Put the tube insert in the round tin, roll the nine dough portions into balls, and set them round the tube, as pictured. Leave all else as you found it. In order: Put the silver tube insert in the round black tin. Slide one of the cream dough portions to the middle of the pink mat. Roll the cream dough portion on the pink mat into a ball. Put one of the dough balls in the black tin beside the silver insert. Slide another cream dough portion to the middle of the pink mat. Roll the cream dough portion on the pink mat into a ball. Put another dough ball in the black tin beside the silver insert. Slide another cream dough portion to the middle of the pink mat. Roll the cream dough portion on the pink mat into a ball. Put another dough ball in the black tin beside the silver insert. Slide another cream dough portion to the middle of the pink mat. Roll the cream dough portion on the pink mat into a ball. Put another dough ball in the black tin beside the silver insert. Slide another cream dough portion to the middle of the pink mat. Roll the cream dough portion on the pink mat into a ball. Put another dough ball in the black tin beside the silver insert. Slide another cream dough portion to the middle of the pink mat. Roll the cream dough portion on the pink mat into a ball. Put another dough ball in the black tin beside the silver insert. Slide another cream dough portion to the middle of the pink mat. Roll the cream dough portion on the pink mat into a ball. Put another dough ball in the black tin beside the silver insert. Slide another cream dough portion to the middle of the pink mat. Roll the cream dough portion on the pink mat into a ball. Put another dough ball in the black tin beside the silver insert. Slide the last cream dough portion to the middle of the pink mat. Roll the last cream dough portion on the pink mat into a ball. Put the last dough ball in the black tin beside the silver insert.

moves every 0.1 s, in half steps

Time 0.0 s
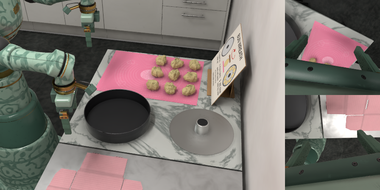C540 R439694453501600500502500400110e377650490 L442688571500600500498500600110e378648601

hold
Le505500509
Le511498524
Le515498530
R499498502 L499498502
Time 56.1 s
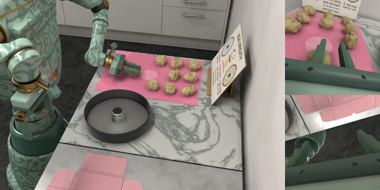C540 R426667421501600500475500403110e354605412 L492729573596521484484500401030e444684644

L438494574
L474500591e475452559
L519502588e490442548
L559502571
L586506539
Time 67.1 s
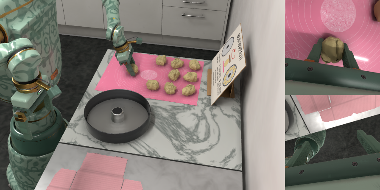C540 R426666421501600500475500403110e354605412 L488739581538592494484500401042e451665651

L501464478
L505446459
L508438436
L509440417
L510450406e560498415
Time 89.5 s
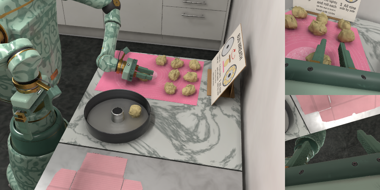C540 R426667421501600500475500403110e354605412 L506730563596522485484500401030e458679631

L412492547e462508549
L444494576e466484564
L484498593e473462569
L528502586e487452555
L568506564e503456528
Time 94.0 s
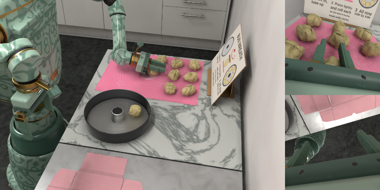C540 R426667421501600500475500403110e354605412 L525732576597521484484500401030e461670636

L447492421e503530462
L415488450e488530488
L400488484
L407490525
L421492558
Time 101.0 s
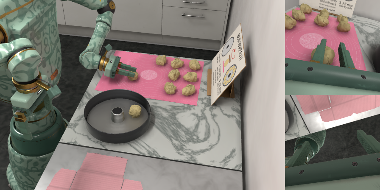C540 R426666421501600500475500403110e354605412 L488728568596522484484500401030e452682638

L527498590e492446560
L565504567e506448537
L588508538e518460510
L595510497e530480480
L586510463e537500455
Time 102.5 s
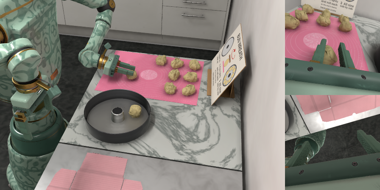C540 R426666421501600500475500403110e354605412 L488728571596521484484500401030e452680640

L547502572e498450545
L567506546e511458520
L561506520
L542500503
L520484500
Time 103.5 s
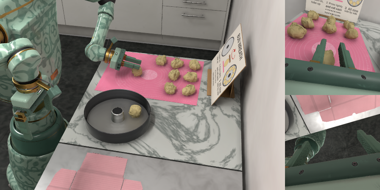C540 R426667421501600500475500403110e354605412 L493724574596522484484500401030e452675643

L461498468e498528475
hold
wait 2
L499500502500500500540
L499500502500500500540
L500500500500500500540
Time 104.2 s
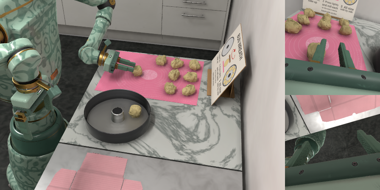C540 R426667421501600500475500403110e354605412 L488724570596521485484500401030e452679640

L500498500500500500540
L500498500500500500540
L500500500500500500527
L498500499
hold
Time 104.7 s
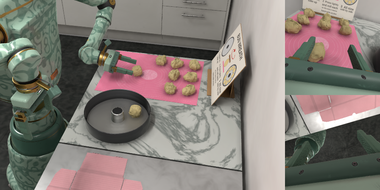C540 R426666421501600500475500403110e354605412 L488724570596521485484500401077e452679640

L501500503499500502500
L507502509503500514500
L512504518505500528500
L514504523507500535500
L514504523506500537500
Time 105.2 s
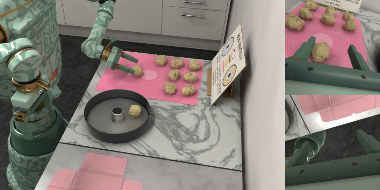C540 R426666421501600500475500403110e354605412 L490725572592535485484500401077e454671644

L511506520506500537500
L510508517507500535500
L507512514505500535500
L506518511504500536500e513460506
L503522508506500537500
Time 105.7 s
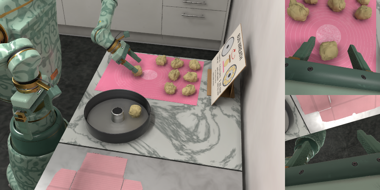C540 R426667421501600500475500403110e354605412 L493728578573567488484500401077e456659649

L502526505507500535500
L500528504507500535500
L499530502506500537500
L497530501507500535500
L498526499506500533500
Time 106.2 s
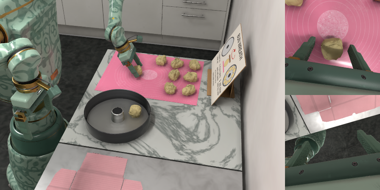C540 R426666421501600500475500403110e354605412 L493737578546588492484500401077e460654646

L498514499
L498504499501500507500
hold
hold
L499500502500498500463
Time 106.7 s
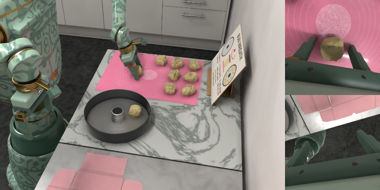C540 R426666421501600500475500403110e354605412 L493739578538592494484500401077e462653644

hold
hold
L500498500500500500497
hold
hold
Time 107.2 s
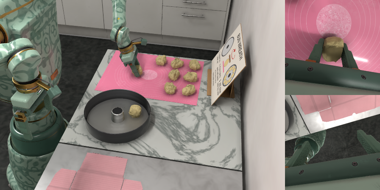C540 R426667421501600500475500403110e354605412 L493738578538592494485500401039e462653644

L499496497500502500500
L499478487500506500500
L500456470501510498500
L500444444500518500500
L499440421500526500500
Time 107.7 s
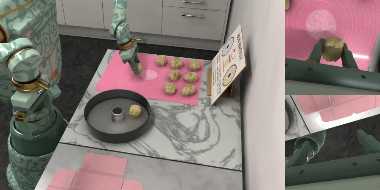C540 R426666421501600500475500403110e354605412 L493729569537592490474500403039e464650642

L498446408500530500500
L499458402500530500500
L499472395498528499500e537484422
L497484394498528499500e534490416
L495490394500530500500e527500416
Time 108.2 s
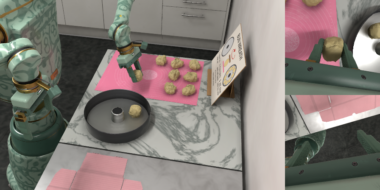C540 R426667421501600500475500403110e354605412 L493721541533592480448500414039e474646623

L496494392500530500500
L498496393498528499500
L496496392498528499500
L495496394497528501500
L498496393498530499500
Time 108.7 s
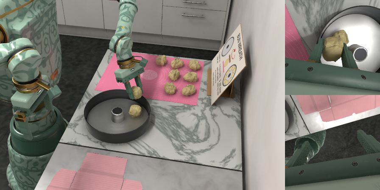C540 R426666421501600500475500403110e354605412 L492720514527592473429500430039e478648598

L498496393498530499500
L496502398500528500500
L496530418500522500500
L499556441498516499500
L501566472
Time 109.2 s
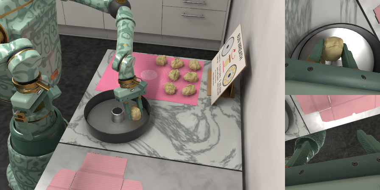C540 R426667421501600500475500403110e354605412 L491728489519593467414500448039e474655577

L501560494
L501544503
L501528503
L499514502
hold
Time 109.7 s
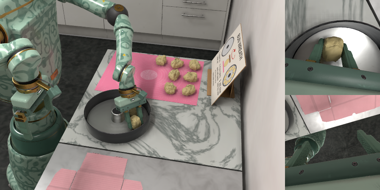C540 R426667421501600500475500403110e354605412 L491737489520592467414500448039e471662574

hold
hold
L500500500500500500517
hold
hold
L499498502
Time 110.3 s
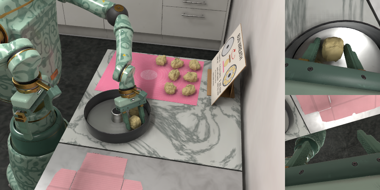C540 R426667421501600500475500403110e354605412 L491737489520592467414500448056e471662574

L499496502
L500486500
L500474500
L499458502
L499448502
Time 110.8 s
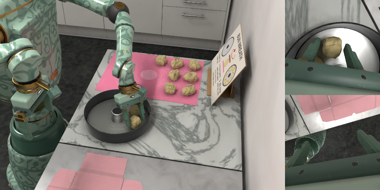C540 R426667421501600500475500403110e354605412 L491731489520592467414500448056e472659576

L500444500e511462505
L500448500e510462502
L500468500
hold
L500498500
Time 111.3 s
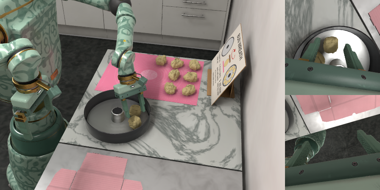C540 R426667421501600500475500403110e354605412 L491721489520592467414500448056e474652577

hold
L500498504498500499527
L506496527497496497500
L512496553495490491500
L516494579492484488500
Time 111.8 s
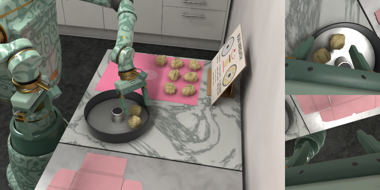C540 R426667421501600500475500403110e354605412 L493720497526590465417502444083e476651583

L519494593492480488500
L522494601492478488500
L522494601490478487500
L523494603491478485500
L523494603491478485500
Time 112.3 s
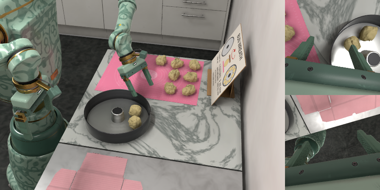C540 R426667421501600500475500403110e354605412 L499718524544582465431506428083e477651610

L522496601490478487500
L523498603491478485500
L521500603491478485500
L521500603491478485500
L522504601491478485500
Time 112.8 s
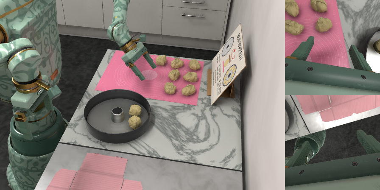C540 R426666421501600500475500403110e354605412 L505718552562572468448507415083e467654635

L522506601491478485500
L521508603490478487500
L523510603490478487500
L521512603491478485500
L521514603491478485500
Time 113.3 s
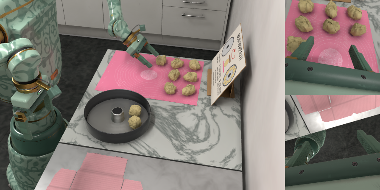C540 R426666421501600500475500403110e354605412 L511721581576561477468504405083e452655654

L520514602491478485500
L520514600491480485500
L516512585492482488500e470490524
L513508566495486491500
L507504535498492495500
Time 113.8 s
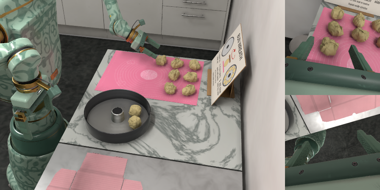C540 R426666421501600500475500403110e354605412 L516724603585551486484500401083e442654662

L501502513
hold
hold
L511518496
L520536493
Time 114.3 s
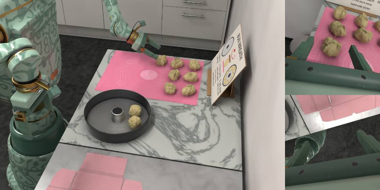C540 R426666421501600500475500403110e354605412 L518727603585550486484500401083e443655662

L525546491
L525546493
L518536494
L512524497
L505512498
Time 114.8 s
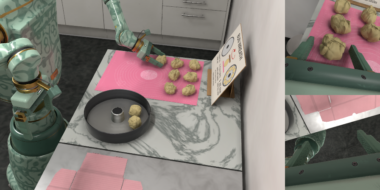C540 R426666421501600500475500403110e354605412 L523736602585550486484500401083e448661656

hold
hold
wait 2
L500498500500500500460
L500498500500500500460
L500500500500500500472
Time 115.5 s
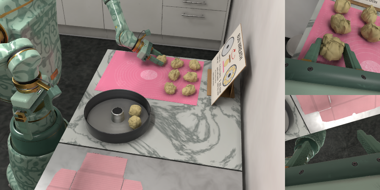C540 R426666421501600500475500403110e354605412 L523737601585551486484500401044e448661656

hold
hold
hold
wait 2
L487480501500500500503
L471464501
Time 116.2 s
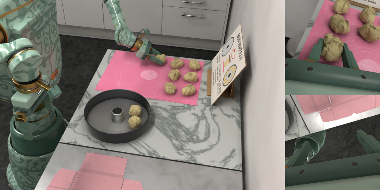C540 R426667421501600500475500403110e354605412 L521734601585551486484500401042e447661657

L448466495
L430480481500500500497
L434492456
L445500435e518526477
L456504420
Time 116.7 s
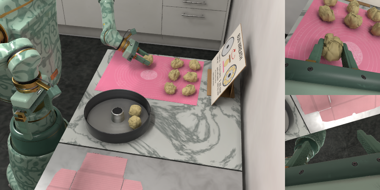C540 R426667421501600500475500403110e354605412 L505731591585551486484500401039e445661658

L463506419
L465514429
L470520444
L478522465
L484520480
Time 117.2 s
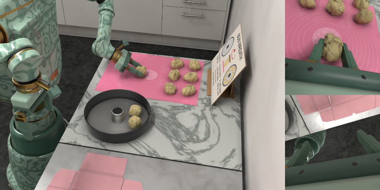C540 R426666421501600500475500403110e354605412 L498735576585551486484500401039e450673647

hold
L496502498
L498500499
hold
L500500500500500500531
hold
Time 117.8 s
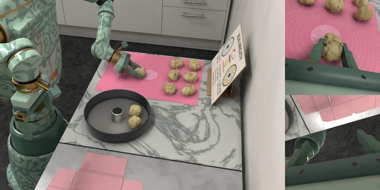C540 R426666421501600500475500403110e354605412 L497737575585551487484500401054e450675646

hold
hold
L498496499499500497500
L495482502497500488500
L490468502497500477500
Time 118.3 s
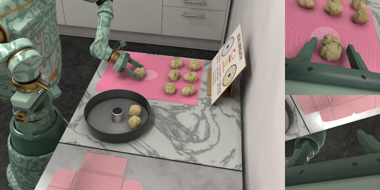C540 R426667421501600500475500403110e354605412 L496734575588545486484500401070e449675646

L488464503497500472500
L487462501497500472500
L487460501495500472500e491508501
L486464503496500474500
L490478502498500484500
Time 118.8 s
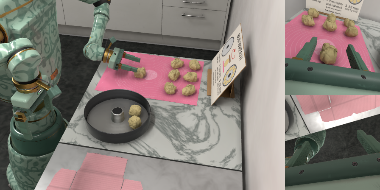C540 R426666421501600500475500403110e354605412 L492724576596523485484500401070e446678647

hold
hold
hold
L500500500498500499460
hold
L500498500500500500500
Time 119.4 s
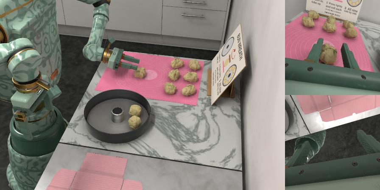C540 R426666421501600500475500403110e354605412 L492724576597521485484499401030e445678647

hold
L502502501
L510512498
L518522494
L514528497
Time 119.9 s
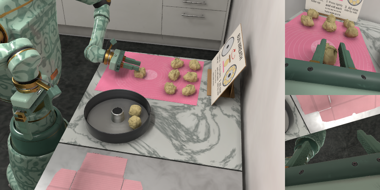C540 R426666421501600500475500403110e354605412 L495727575597521485484500401030e446679646

L504530502
L502516512
L509500524
L533498536
L556500541
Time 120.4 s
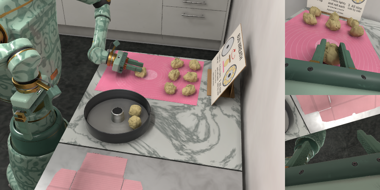C540 R426666421501600500475500403110e354605412 L499730579597521484484499401030e446678647

L579506525e525474498
L592510498
L587514463
L569512436
L522506418
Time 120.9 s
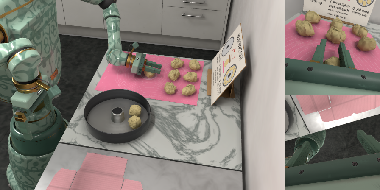C540 R426667421501600500475500403110e354605412 L520732575597521484484499401030e454676639

L473498415e514532447
L429492437e495532472
L406490466e477530497
L402490506e466520523
L409490539
